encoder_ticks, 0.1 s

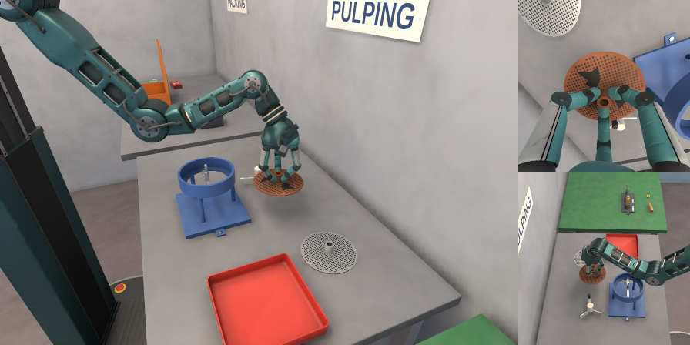R joints 1 30 85 -20 -80 -151, 591 -45 125, -1 0 -100, -84 54 1, 14, tips 0 -14 151, 13 8 151, -14 8 151. Torso joints 744. Camera 501 -715 548, 5 85 -52, 100 -7 -2
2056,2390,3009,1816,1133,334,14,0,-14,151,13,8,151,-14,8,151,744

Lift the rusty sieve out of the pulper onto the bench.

2059,2371,2907,1804,1252,378,0,0,7,139,-11,-7,133,12,-7,132,744
